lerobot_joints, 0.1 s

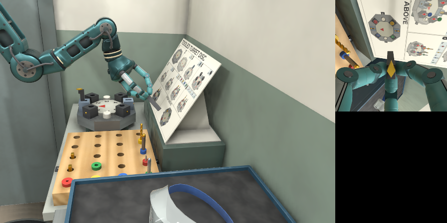R joints -15 20 105 -3 -111 43, 585 52 1070, 73 -32 -61, 49 -39 78, 8, tips 0 -14 153, 11 6 153, -9 5 151. Torso joints 822. Base. Camera 636 -767 1387, 3 91 -42, 100 0 6
{"j1.pos": -14.7, "j2.pos": 19.8, "j3.pos": 104.6, "j4.pos": -3.3, "j5.pos": -110.7, "j6.pos": 43.2, "grip.pos": 5, "thumb_x.pos": 0.0, "thumb_y.pos": -13.6, "thumb_z.pos": 152.6, "index_x.pos": 11.2, "index_y.pos": 6.4, "index_z.pos": 152.6, "middle_x.pos": -8.7, "middle_y.pos": 5.0, "middle_z.pos": 151.0, "t1.pos": 822.5, "forward.pos": 0.0, "left.pos": 0.0, "turn_left.pos": 0.0}

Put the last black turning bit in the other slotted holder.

{"j1.pos": -17.4, "j2.pos": 21.6, "j3.pos": 104.5, "j4.pos": 3.9, "j5.pos": -109.9, "j6.pos": 66.4, "grip.pos": 0, "thumb_x.pos": 0.0, "thumb_y.pos": 1.2, "thumb_z.pos": 145.5, "index_x.pos": -4.9, "index_y.pos": -4.6, "index_z.pos": 141.6, "middle_x.pos": 1.3, "middle_y.pos": -3.0, "middle_z.pos": 144.1, "t1.pos": 822.5, "forward.pos": 0.1, "left.pos": 0.0, "turn_left.pos": 0.0}
